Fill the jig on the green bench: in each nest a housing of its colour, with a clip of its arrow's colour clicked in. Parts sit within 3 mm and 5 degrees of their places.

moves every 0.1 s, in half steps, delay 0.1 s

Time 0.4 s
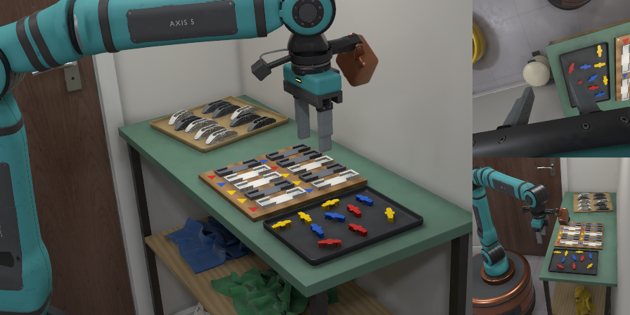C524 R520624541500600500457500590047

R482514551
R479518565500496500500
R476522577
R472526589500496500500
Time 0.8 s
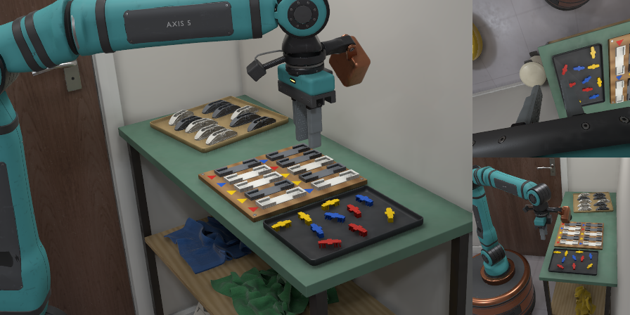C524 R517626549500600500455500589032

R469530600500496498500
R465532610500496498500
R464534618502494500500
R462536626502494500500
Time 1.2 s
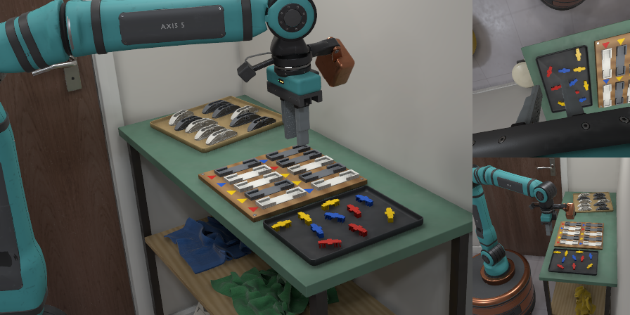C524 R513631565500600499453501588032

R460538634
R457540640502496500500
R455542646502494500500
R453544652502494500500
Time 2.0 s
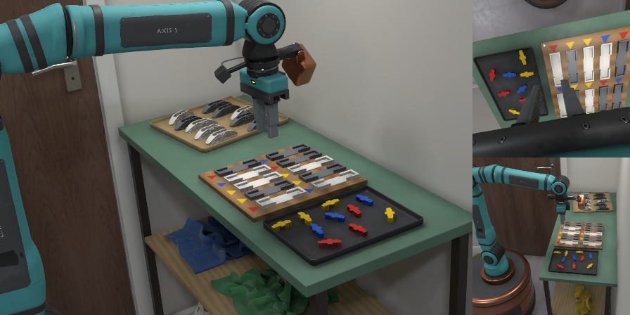C524 R500645610500600499448500585032

R450548665502494500500
R452548664502494500500
R452548664
R452548662502494500500
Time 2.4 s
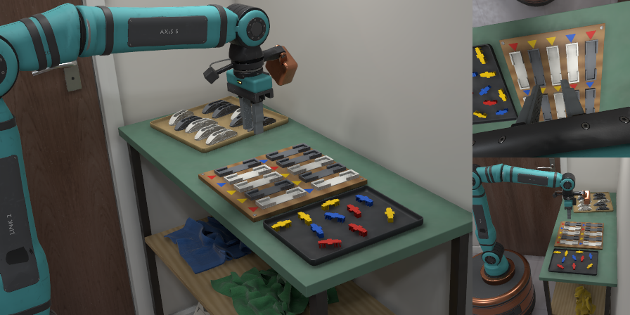C524 R493653635500600499445501584032

R452548660
R453548656502494500500
R455546652
R457546646502494500500
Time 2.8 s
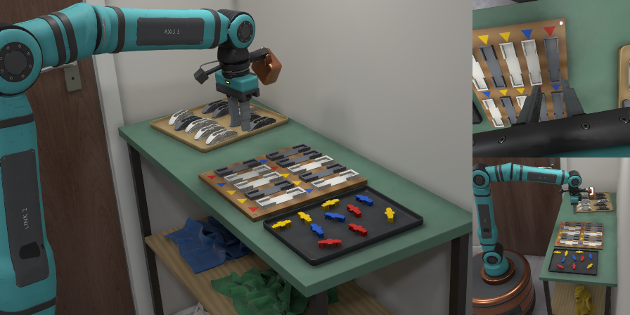C524 R486661660501600499443501582032

R461544640
R462542632502494502500
R464540624
R465538616502494502500
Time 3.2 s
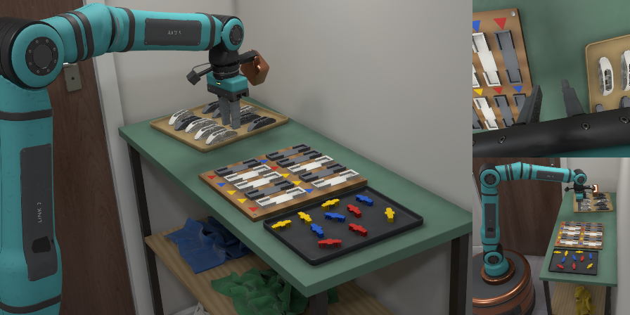C524 R479668682500600500440501580032

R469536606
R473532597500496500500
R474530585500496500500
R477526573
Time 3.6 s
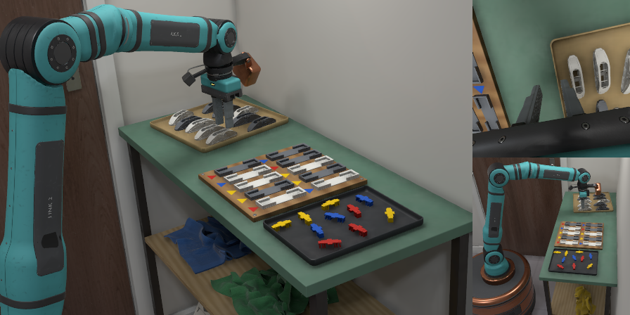C524 R475674699500600499439500579032

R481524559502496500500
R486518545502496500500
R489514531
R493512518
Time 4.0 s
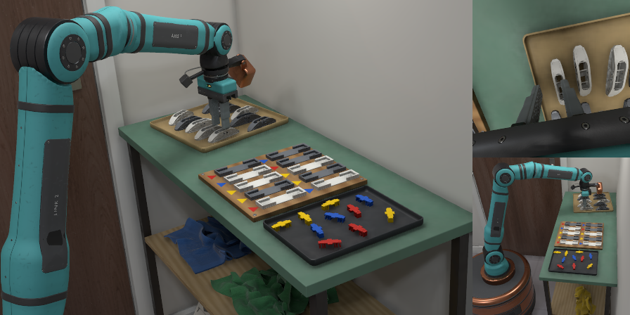C524 R472678709500600500437500578032

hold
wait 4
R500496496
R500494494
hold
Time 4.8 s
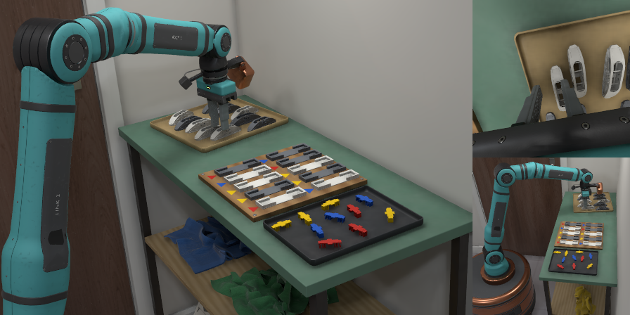C524 R471680711500600500436500577032

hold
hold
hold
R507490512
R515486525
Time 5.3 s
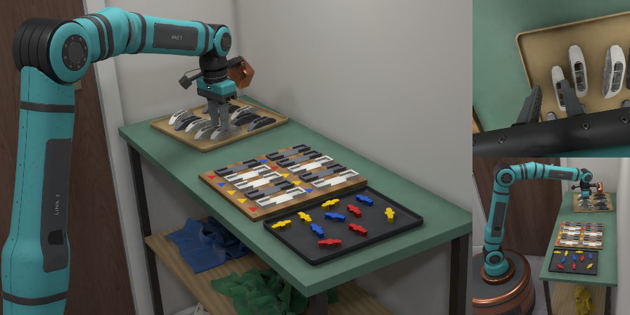C524 R471679711500600500436500577032

R522492537
R524502539
R517508529
R511504516
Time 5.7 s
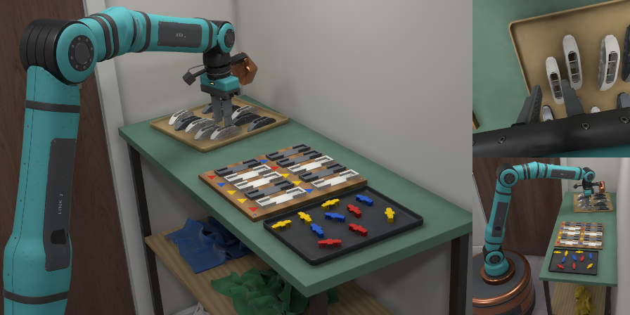C524 R474679715500600500436500577032

hold
hold
hold
R502498500
R504502502
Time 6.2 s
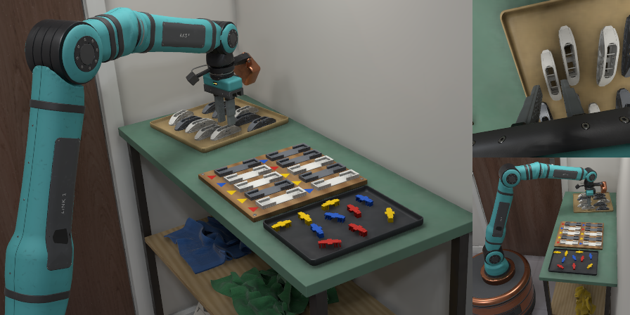C524 R475679717500600500436500577032

R504506502
R504512502
R502520500
R500524498
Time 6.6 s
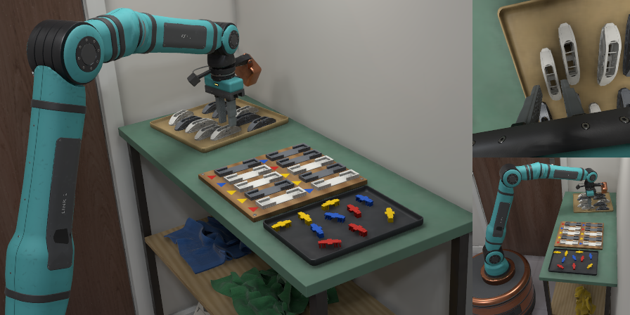C524 R476681718500600500436500577032

R500520498
hold
hold
R498498498500500500469
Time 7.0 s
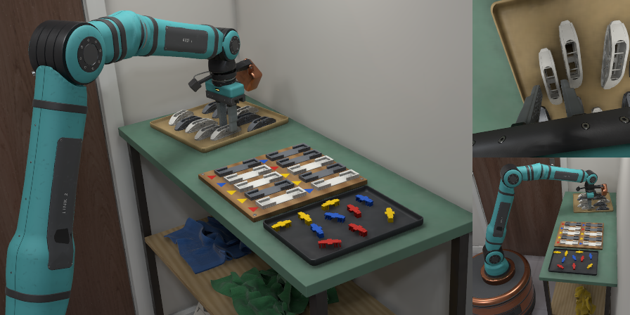C524 R476684718500600500436500577032

hold
hold
hold
hold
hold
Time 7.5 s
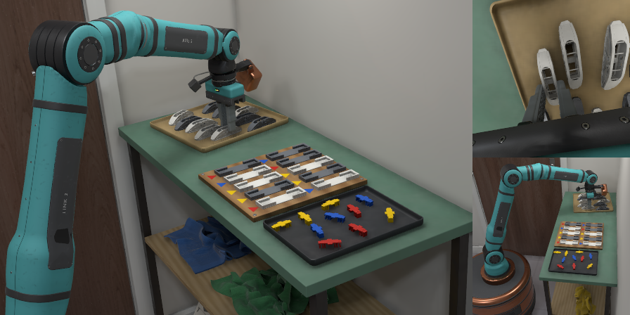C524 R476684718500600500436500577020

R500470498
R502446496
R505426488
R513426475500502500500
R526436459500504500500
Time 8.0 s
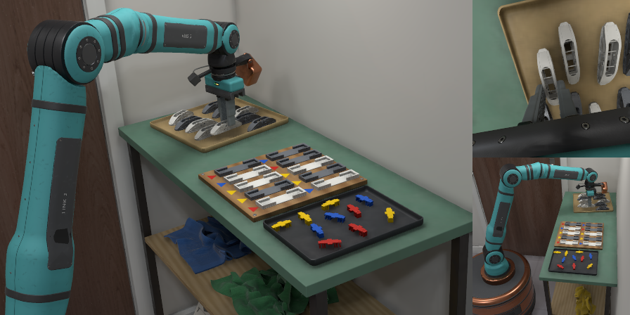C524 R477679718500600500436500577020

R541452442500506500500
R554468421500506500500
R566480405500506500500
R577490388500506498500
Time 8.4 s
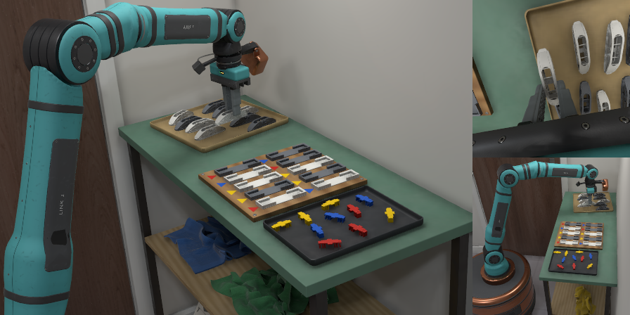C524 R482671710500600500438500579020

R584496378500508498500
R592496367500508498500
R597496359500508500500
R601496355500508500500
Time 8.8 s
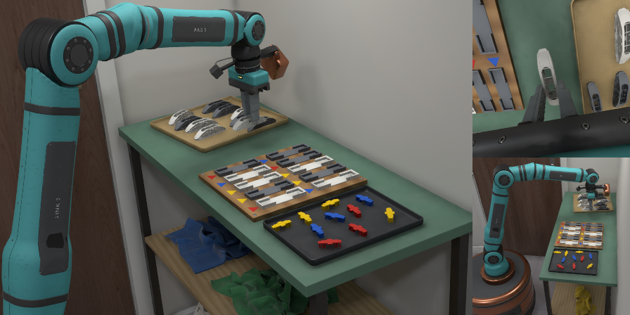C524 R495670693500600500442500581020

R603496351500508500500
R603496351498508498500
R603498353498508498500
R601498357498508498500
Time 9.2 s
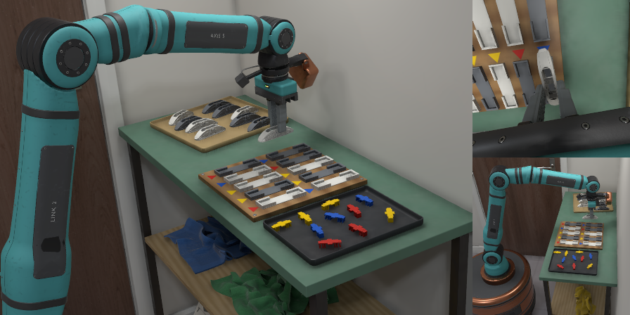C524 R511669670500600501445499584020

R596502361498508500500
R588506372500508500500
R580514382500508500500
R571522398500506498500
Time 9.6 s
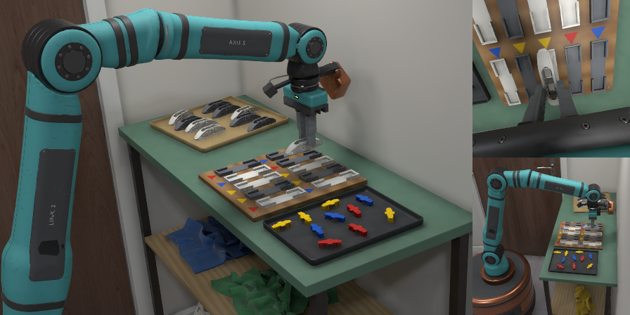C524 R526670648500600500449500586020

R560526413498506498500
R547524434
R532518452
R519510471
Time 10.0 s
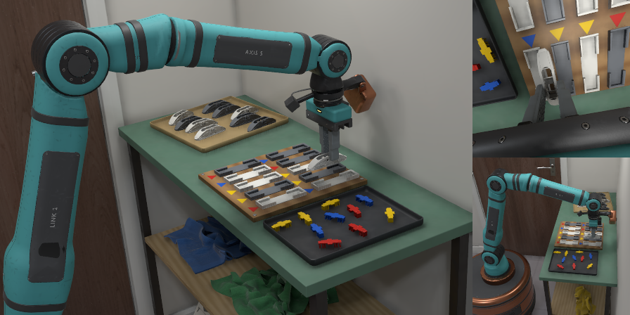C524 R536674634500600500452500588020

hold
hold
hold
hold
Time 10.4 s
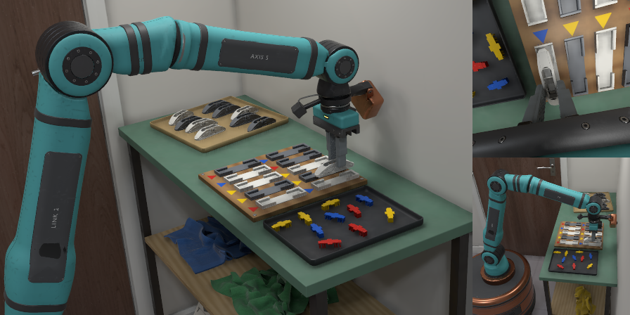C524 R539675630500600500452500588020

hold
hold
R498498502
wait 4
R498512498
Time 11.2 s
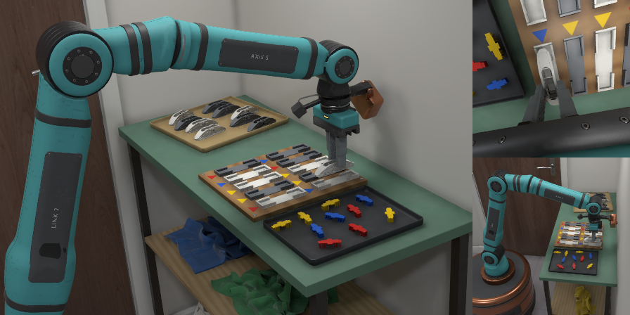C524 R539675631500600500452500588020

R498526498
R498534498
R500530500
R498522500
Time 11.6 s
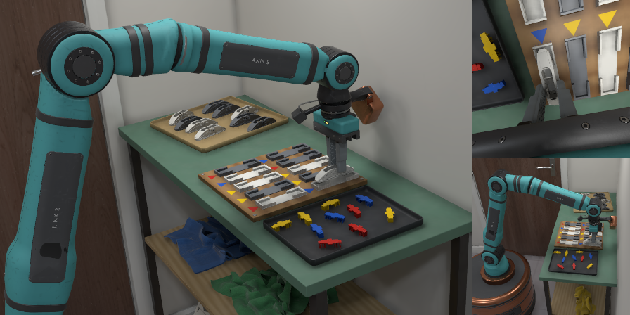C524 R539679630500600500452500588020

R498514500502500500511
hold
hold
R500498498500500500500
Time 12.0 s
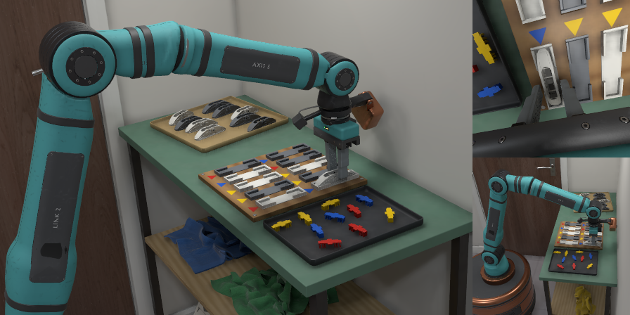C524 R539682631500600500452500588031

hold
hold
R498498500
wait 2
R496482502
R492466504
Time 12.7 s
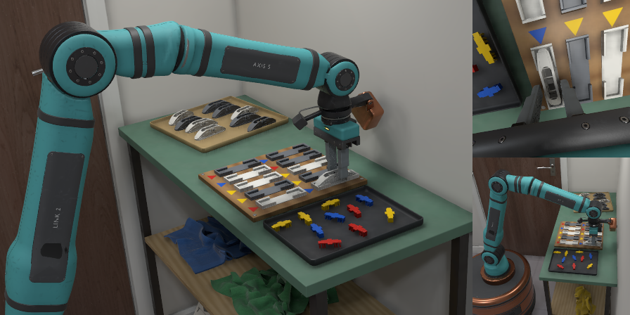C524 R539682631500600500452500588031

R483454517500498500500
R473454529
R458462548500496500500
R447470563500496500500
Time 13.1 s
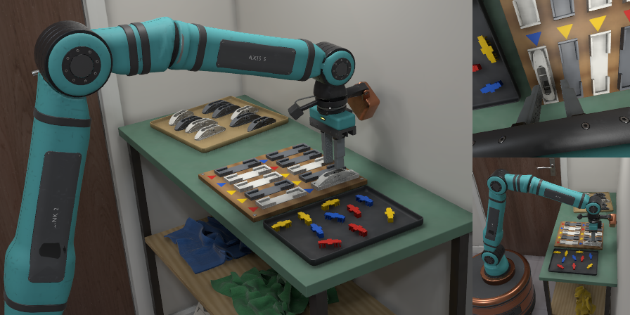C524 R536676633500600500452500587031

R434480577500494500500
R422488588500494500500
R413494598500492500500
R405496607
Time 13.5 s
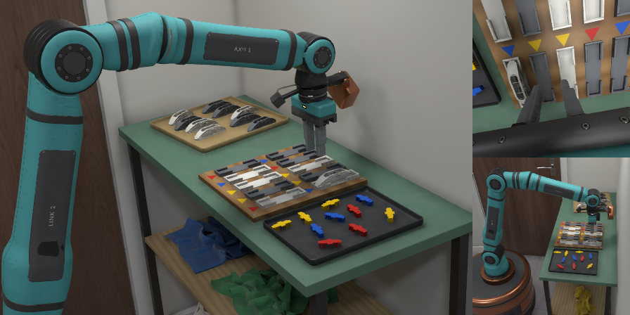C524 R527673645500600500449500586031

R399498617500492500500
R394498623502492500500
R390498627502492500500
R388498629502492502500
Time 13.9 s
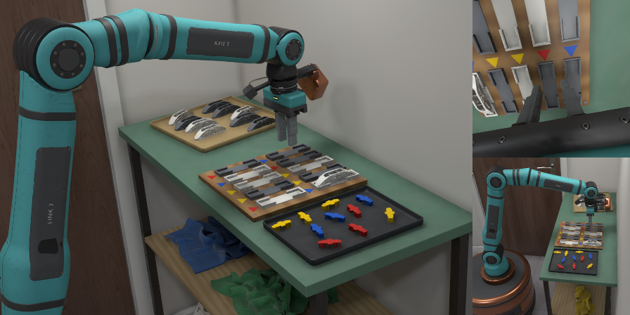C524 R511673664501600499445501584031

R388498631
R388498631500492502500
R390498629
R392496625502492500500
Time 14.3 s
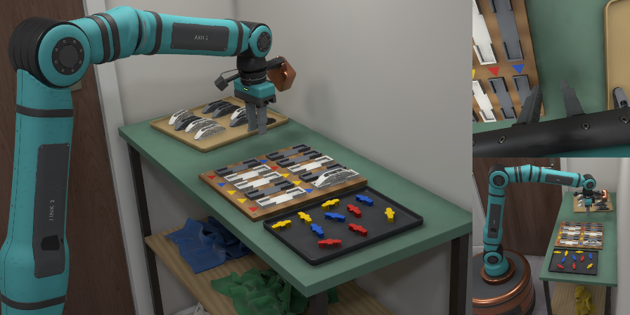C524 R494673685500600499442501582031

R396498619502494500500
R401500611502492500500
R411508602
R418516592502494502500
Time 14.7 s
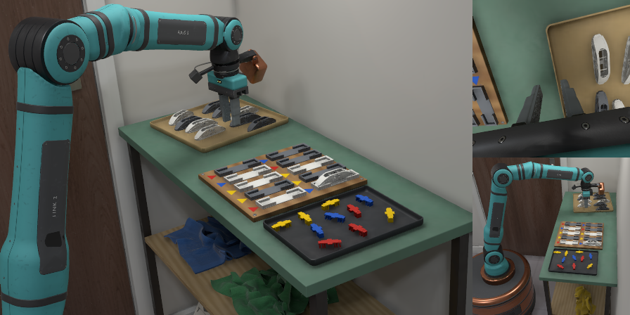C524 R478673703501600499439501579031

R430524581502494502500
R439528569
R454524552500496500500
R466518536
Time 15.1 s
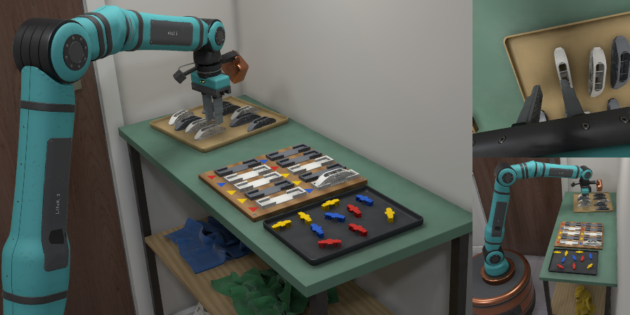C524 R467677717500600500437500577031

R481510519
R490504508
hold
hold
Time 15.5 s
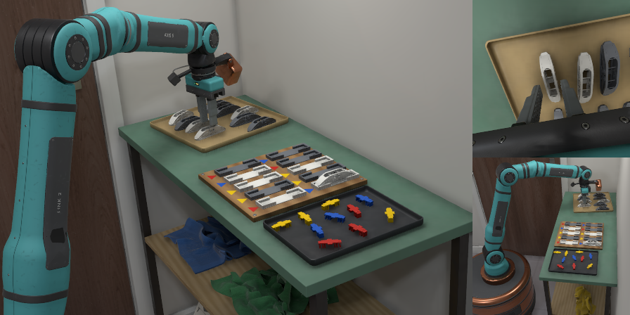C524 R463680720501600500436501577031

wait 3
R500496496
hold
hold
R500504496
R500512496
R500522496
R500526496
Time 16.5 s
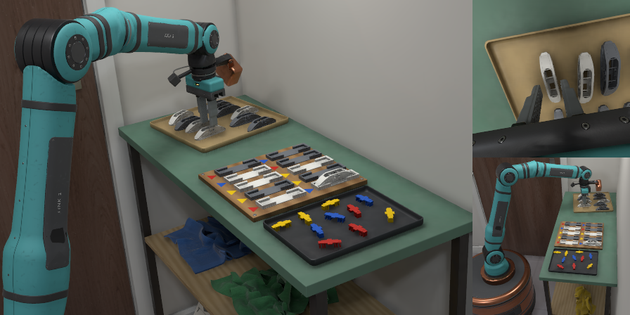C524 R464680720500600500436501577031

R500522496
hold
R500502498
R500498498502498500469
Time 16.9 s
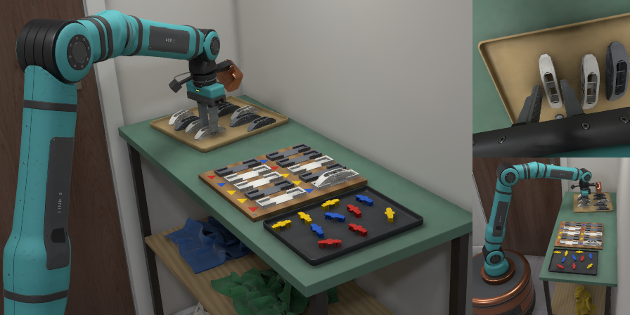C524 R464684720500600500436501577031

hold
hold
R498496498500500500500
hold
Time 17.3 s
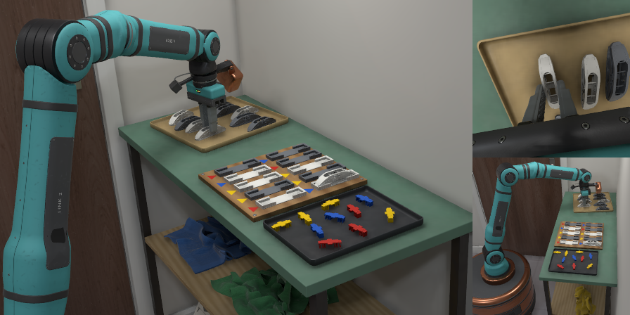C524 R464684720500600500435500576020

hold
hold
R500472498
R500448496
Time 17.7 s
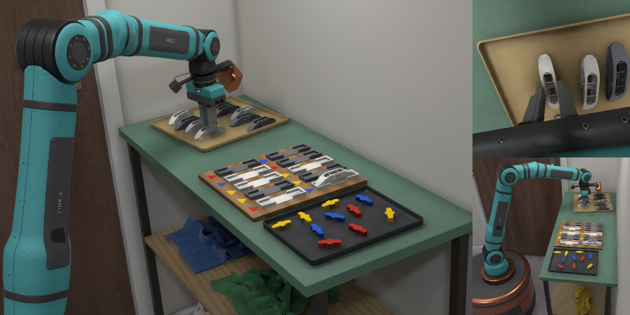C524 R464684720500600500436500577020

R503430488
R507428476500502500500
R516440457500504500500
R523454439
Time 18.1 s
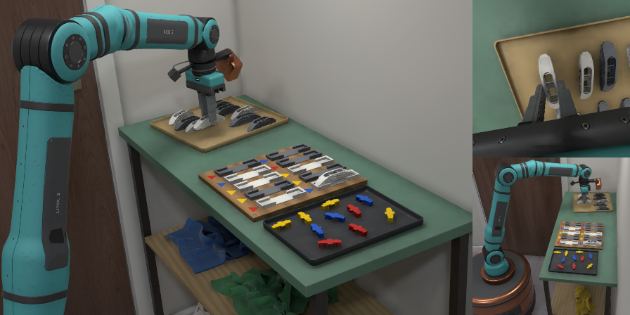C524 R464675718500600500436500577020

R532470418500506500500
R537482400500506500500
R544492382500508500500
R550494369500508500500
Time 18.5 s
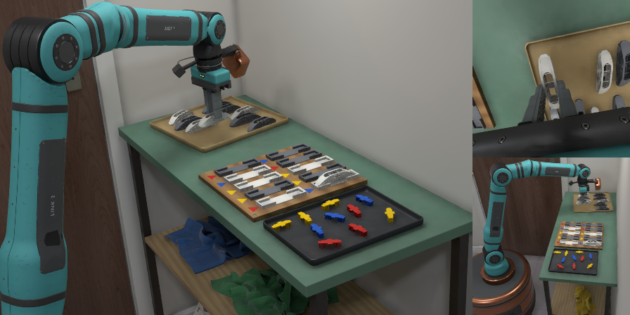C524 R469671706500600500438500579020

R553496357500508500500
R557496349498508500500
R561498341498508500500
R562498335
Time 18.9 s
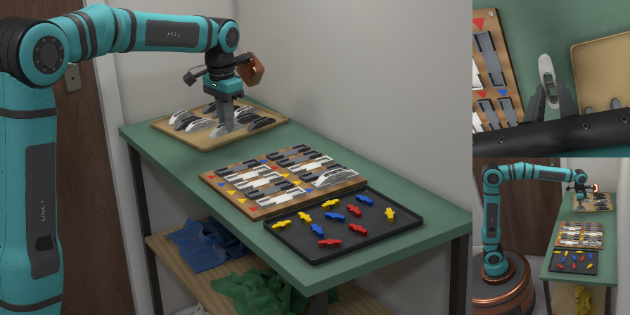C524 R478670684500600500442499581020

R564498333500508498500
R564496331500508498500
R564498335500508498500
R562498337498508498500
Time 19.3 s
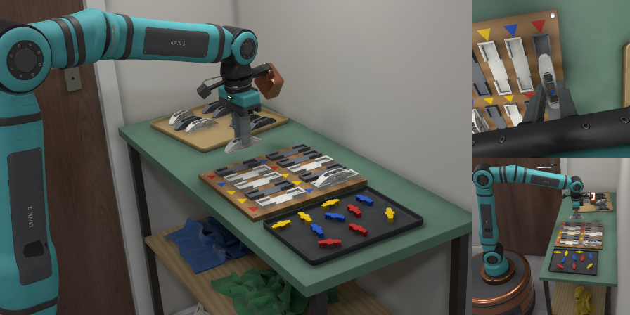C524 R488670658500600501445499584020

R561498345498508500500
R557502351498508500500
R554506363498506500500
R548514376498506498500
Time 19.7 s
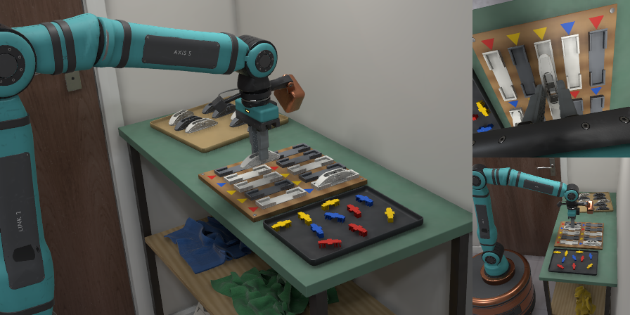C524 R497671634500600501449499586020

R541522392498506498500
R534526408
R527524431498504500500
R520520451
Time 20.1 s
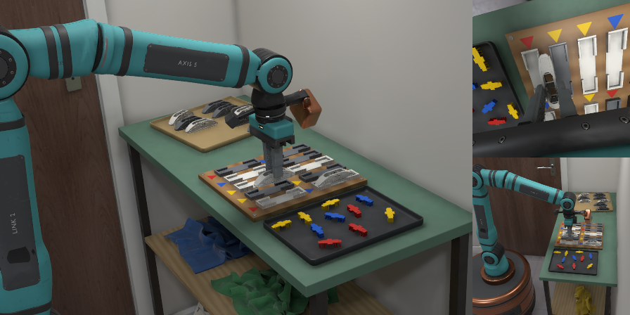C524 R504674617500600500452500588020

R511510471500502500500
hold
R500500494
hold
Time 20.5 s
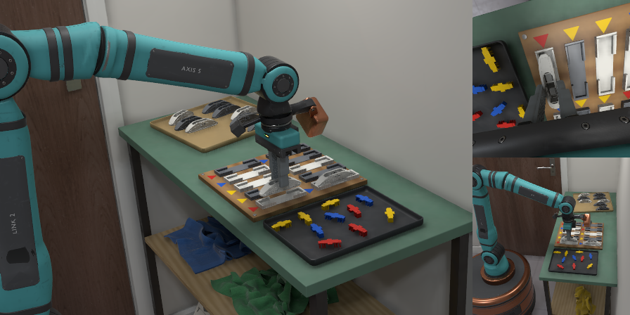C524 R506676613500600500453500588020

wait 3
R498498502
hold
hold
R498498500
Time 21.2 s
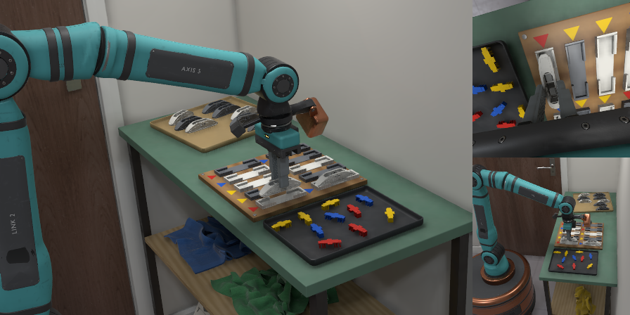C524 R506676613500600500453500588020

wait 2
R498508498
R498520498
R498528498
R498528500
